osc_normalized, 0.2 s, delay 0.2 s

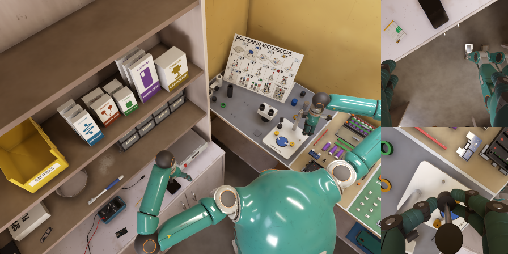R 380 -282 141, 0 1 -100, -93 36 1, 16, tips 0 -16 145, 12 16 146, -12 17 146. L 223 421 205, 0 0 -100, 0 -100 0, 126, tips 0 75 145, 12 -74 147, -12 -74 147. Base. Camera -253 332 1350, 55 -3 -84, -19 -98 -9

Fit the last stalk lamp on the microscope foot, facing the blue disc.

[-0.001, 0.001, -0.133, 0.000, 0.000, 0.000, 0.98, 0.000, 0.000, 0.000, 0.000, 0.000, 0.000, 0.000, 0.000, 0.000, 0.000, 0.000, 0.000, 0.000, 0.000, 0.000, -1.00, 0.000, 0.000, 0.000, 0.000, 0.000, 0.000, 0.000, 0.000, 0.000, 0.000, 0.000, 0.000]
